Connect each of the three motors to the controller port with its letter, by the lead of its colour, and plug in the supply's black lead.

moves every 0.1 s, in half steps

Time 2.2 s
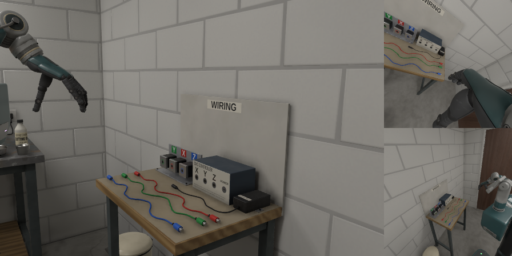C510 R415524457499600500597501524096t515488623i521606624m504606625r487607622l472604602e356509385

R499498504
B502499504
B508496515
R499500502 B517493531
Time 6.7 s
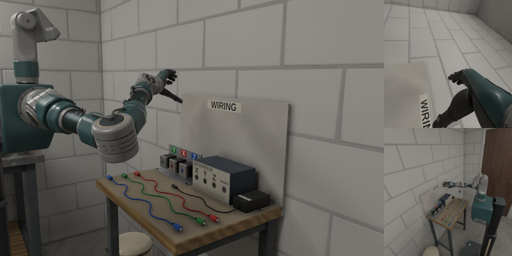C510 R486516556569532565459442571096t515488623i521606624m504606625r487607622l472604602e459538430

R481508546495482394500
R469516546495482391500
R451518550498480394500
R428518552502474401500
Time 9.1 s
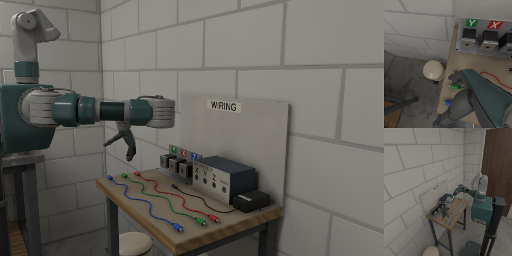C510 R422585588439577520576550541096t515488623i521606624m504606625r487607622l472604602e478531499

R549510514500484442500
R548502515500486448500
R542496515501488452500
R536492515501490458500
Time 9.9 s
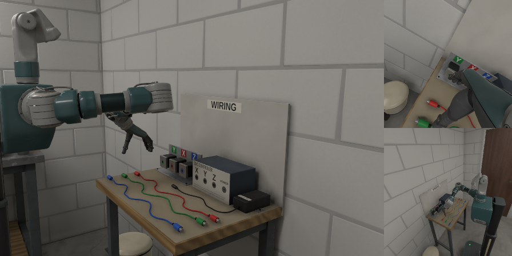C510 R442585594492599515584498554096t515488623i521606624m504606625r487607622l472604602e475520510

R507492504500498489500
R501496504500500494500
R499500501500500497500
hold
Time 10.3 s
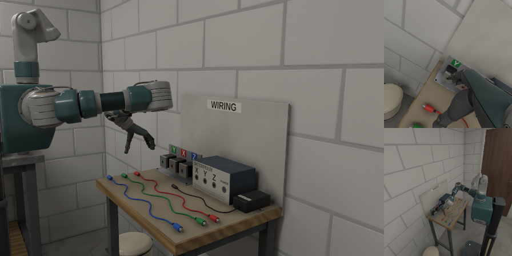C510 R443584594498599516583493555096t515488623i521606624m504606625r487607622l472604602e475519511

hold
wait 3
R494498500
hold
hold
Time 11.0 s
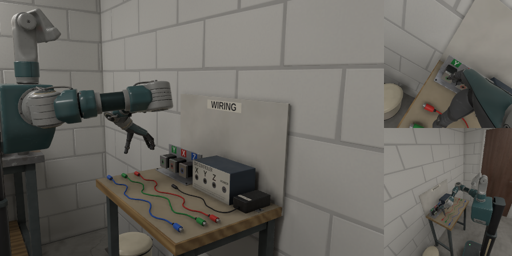C510 R443584594498599516583493555096t515488623i521606624m504606625r487607622l472604602e475519511

hold
R497516500t500504501i500496501m500496500r500496500l500497502
R497536500t500510501i500490501m500490500r500490500l500493504
R497554500t500511501i500488501m500488500r500488500l500491505
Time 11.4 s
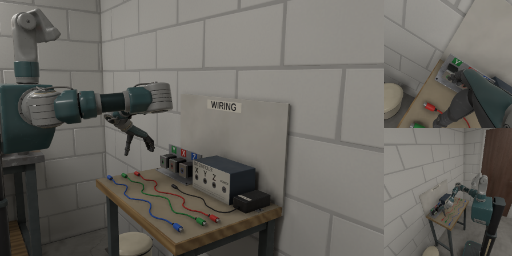C510 R443588594498599516583493555095t515492624i521601625m504602625r488602622l472602604e475521511

R497560500t500512500i500488500m500488500r500488500l501491504e498528510
R494560500t500512500i500489500m500488500r500488500l501490504
R494554500t500512500i500489500m500488500r500488500l501491502
R497542500t500513500i500488500m500488500r500488500l500490501
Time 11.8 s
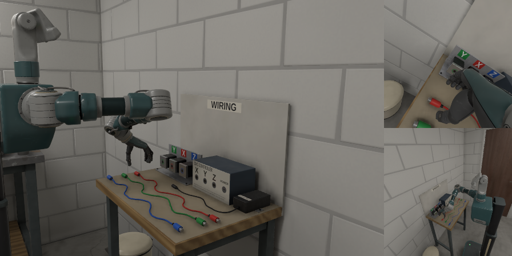C510 R443600594498599515583493555065t515507624i521586626m504587625r488587622l473589609e474527514

R497530500t500502500i500500499m500500499r500495500l500494500
R497516500t501516498i500493499m500497499r500495500l500495500
Rt499500500i500498500m500498500r500498500l500498500
Rt500503500i500495500r500496500l500496500
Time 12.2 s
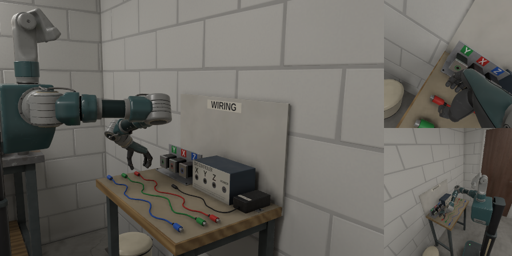C510 R443604594498599516583493555046t515519624i521578625m504582625r488579622l473582609e474530514

Rt500498501i500498501m500496501
Rt501508499i500496500m500498500
Rt502530492i500485497m500493498
R497506500t500503500i500496500m500495500r500496500l500495500
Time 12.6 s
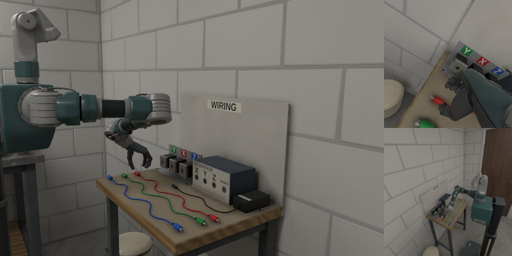C510 R443604594498599516583493555034t516526623i521573625m504577625r488577622l473579609e474530514

R497522500499500499500t499496501
R494532500m500498501r500496500
R493534501l500499500
R494530500
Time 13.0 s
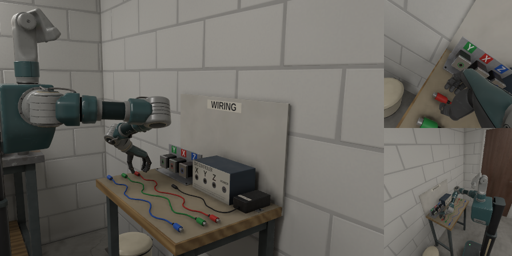C510 R442610594498599515583493555035t515522624i521572625m504573625r488573622l473574609e473534515

R496522498
R496516498
R496510501500498500500
R497512500
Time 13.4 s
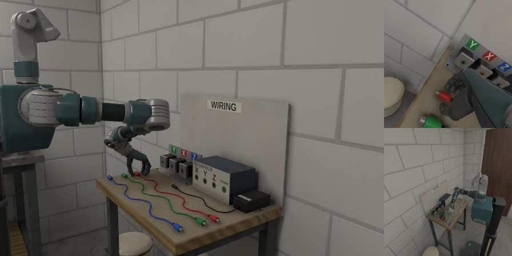C510 R442612594498599515583493555035t514523624i521572625m504572625r488572622l473574609e473535516

hold
Rt502498501
hold
Rt502497502
R497506500t501502501i500495500m500495500r500495500l500495500
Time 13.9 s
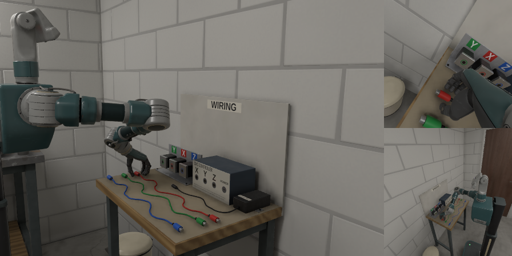C510 R442612594497599515583494556035t514523624i521572625m504572625r488572622l473574609e473535516

R497500500t501503501
R494498500500500500500t501504500i500495500m500495500r500495500l500495500
Rt501505500i500494500m500495500r500495500l500495500
R497498500t501506500i500495500m500495500r500495500l500495500
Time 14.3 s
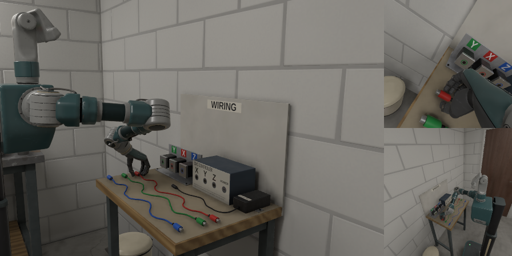C510 R442612594497599514583494556024t515527625i521565626m504566625r488566622l472568609e473535516

Rt500505500i500494500m500495500r500495500l500495500
Rt500505500i500494500m500495500r500495500l500495500
R497500500t500505500i500494500m500495500r500495500l500495500
Rt500503500i500499500m500495500r500495500l500495500
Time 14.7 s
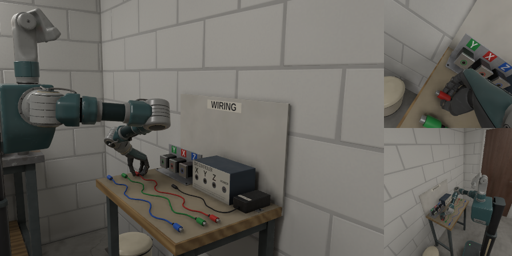C510 R442612594497599515583494556015t515531625i521560626m504561626r488559622l472561609e473535516

Rt500506498i500497498m500499499r500495500l500495500
R497500500t501515495i500493497m500498498
R497494500t502523491i499488495m500496497
R497486500t502524491i499486495m500493497r500497500l500498500
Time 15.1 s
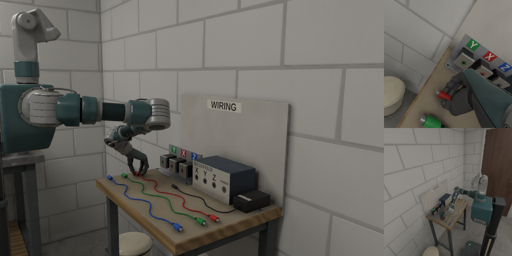C510 R442611594497599515583494556012t515534624i521560625m504561625r488556622l472557609e473535516

R499478499
R500472494500506500500
R502464493500518500500
R504462490500532500500
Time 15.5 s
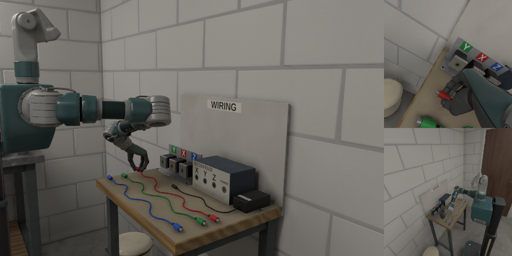C510 R442605593498599515587494549011t515534624i521560625m504560625r487555623l472556609e473532515

R507464487501542501500
R512472480501550501500
R513480476500556503500
R513486476500558503500e491506520
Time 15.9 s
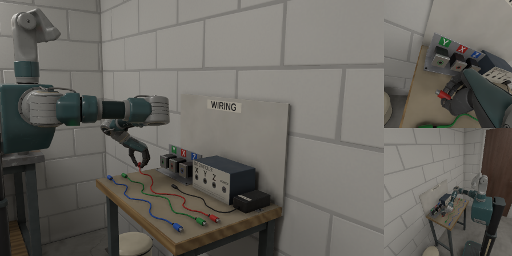C510 R446600589502599515599496513011t515534624i521560625m504560625r487555623l472556609e472532518

R515490475500558503500e490484524
R515490475501558501500e489456529
R516492476501556501500
R516492476500556503500
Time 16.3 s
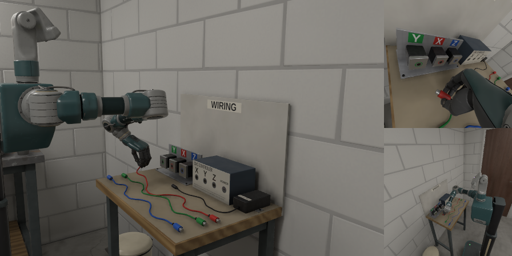C510 R450598584507599514596497472011t515534624i521560625m504560625r487555623l472556609e470527523

R518496472500558503500
R518496475500558503500
R516496476500556503500
R515494478500552500500
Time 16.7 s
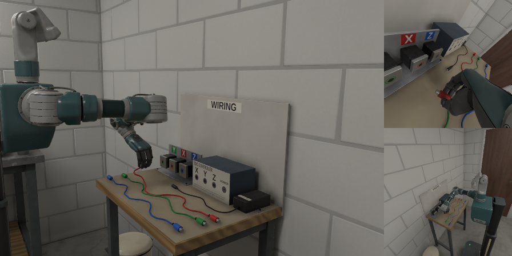C510 R454597578510599511576499435011t516534624i521560625m504560625r487555623l472556609e470531523

R513496479500544500500
R509496483500534500500
R506498489500524500500
R503498494500516500500
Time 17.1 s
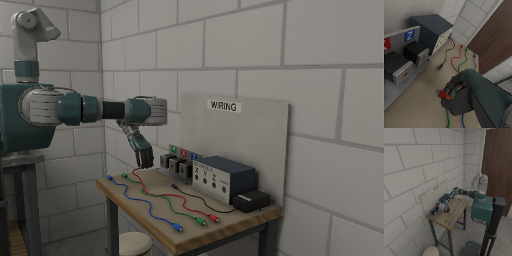C510 R456597575512599508559499420011t516534624i521560625m504560625r487555623l472556609e470533522

hold
R497498500
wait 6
Re484384527
Re484384527
R496500498
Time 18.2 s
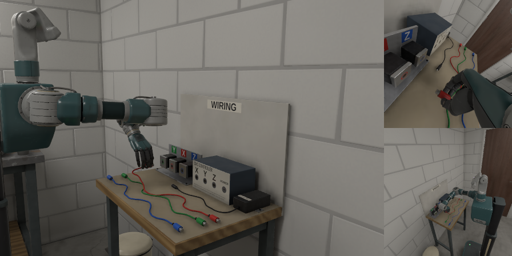C510 R456597575512599508558500419011t516534624i521560625m504560625r487555623l472556609e470534522

Re484384527
Re484384527
Re484384527
Re484384527
Re484384527
Re484384527
Re500490503
hold
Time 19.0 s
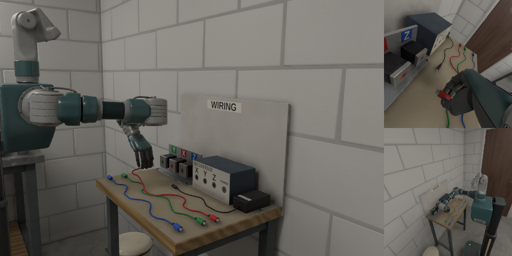C510 R456597575512599508558499419011t516534624i521560625m504560625r487555623l472556609e470533522

R497498500
R501500501
R514506509500500503500e500488500
R529512519498498504500e496476510
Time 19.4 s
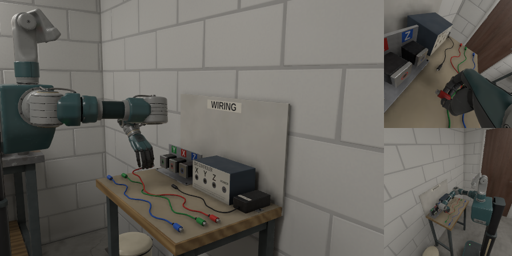C510 R458597575511599508558500419011t516534624i521560625m504560625r487555623l472556609e470532522

R545514529497498503500e491466520
R553516535497498503500
R554510536
R549506534499498501500
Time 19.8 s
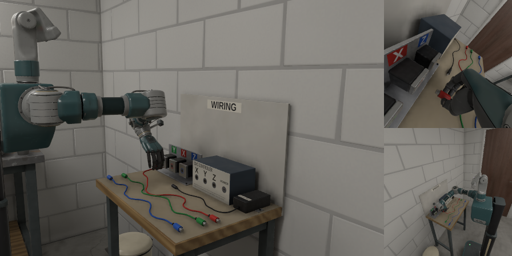C510 R468600582508599506559500419011t516534624i521560625m504560625r487555623l472556609e468528526

R536504526
R525502520
R517500512501500499500
R510498507
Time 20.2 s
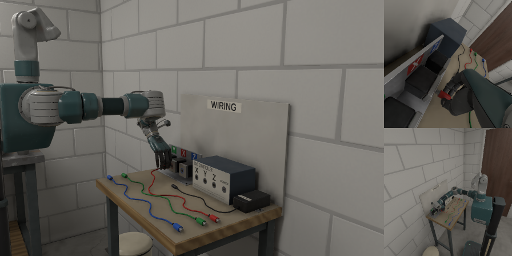C510 R475601587508600506559500420011t516534624i521560625m504560625r487555623l472556609e467528528

R506498506
R506498506
R504498504
R504500504t502517494i499489497m501495499
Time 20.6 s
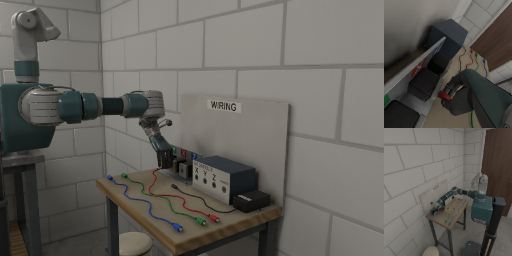C510 R476601588508600506559500420010t515534624i521559625m504560625r487555623l472556609e467528529

Rt501512496i500492498m501497499
Rt501506499i500495499m500498500
hold
Rt502509498i500493498m500497499r500498499l501499500
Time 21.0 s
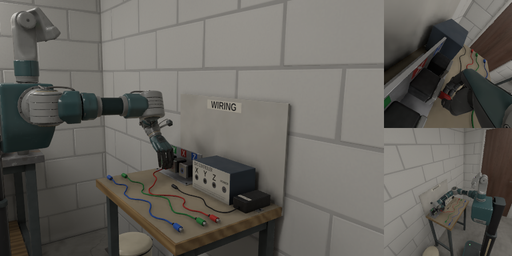C510 R477601588508599506559500420011t514534624i521559626m504560626r488554622l472556609e466528529

Rt502511497i500492498m500496499
Rt502512497
R486498494t502513496i499491497m500496498l500499500
R469498482
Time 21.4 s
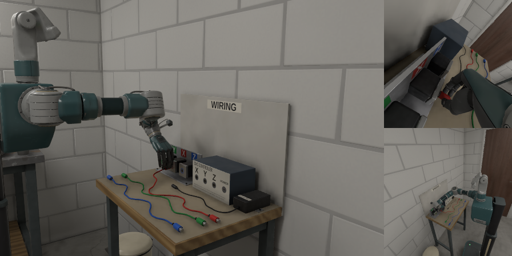C510 R476601588508599506559500420010t514535624i521559626m504559626r487553622l473555609e467528529

R451498472500494500500
R440498469501486499500
R442500478501478499500
R452502491499468499500
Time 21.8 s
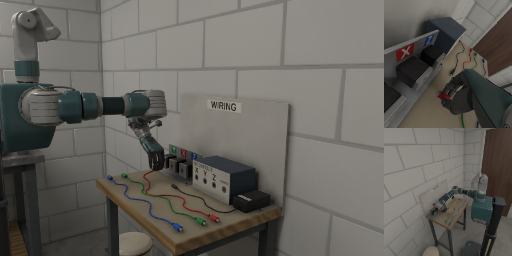C510 R466601582508599508567500425009t514535624i521559626m504559625r487553622l473554609e469527525

R463502502499462499500
R470500506500462497500e493454510
R474500508500462497500
R477498511500462497500
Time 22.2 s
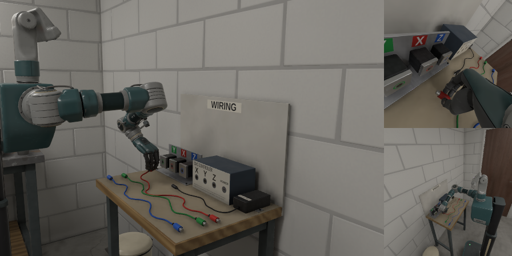C510 R460602583508599510584499446009t514535624i521559626m504559625r487553622l473554609e468521527

R477502511500462500500
R479500512501462499500
R479500512500462497500
R479500512500462497500
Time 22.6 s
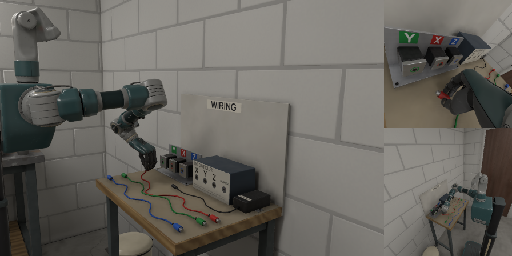C510 R455602586506599512596498472009t514535624i521559626m504559625r487553622l473554609e468518526

R479500512500462497500
R479500512501462499500
R479500512501462499500
R479500512500462497500t500512496m501497499
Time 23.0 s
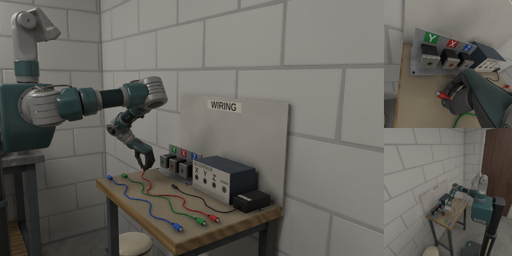C510 R451602588503599514600497499009t514535624i521559626m504559625r487553622l473554609e468516525

R479500512500462497500
R479502512500460497500
R479502512501460499500
R479504512501462499500
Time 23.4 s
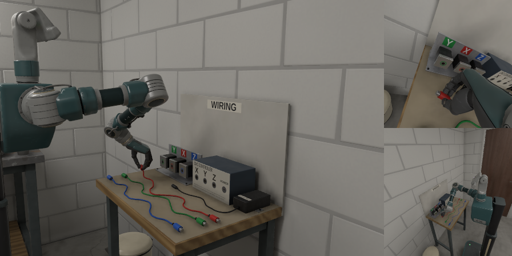C510 R447603591500599515596495528009t513535624i521558626m504559625r487553622l473554609e469515523

R479506512500464497500
R479510512500464497500
R480518511501470499500
R481530507500478500500
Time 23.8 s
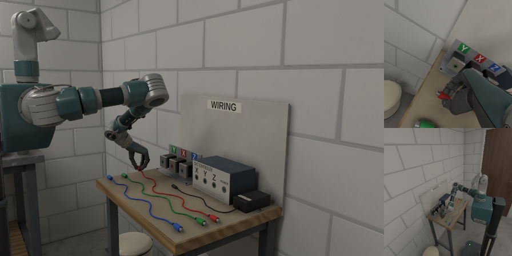C510 R443605594498599515586494551009t513535624i521558626m504559625r487553622l473554609e470515522

R486534505500488500500
R489532503
R493522501
hold
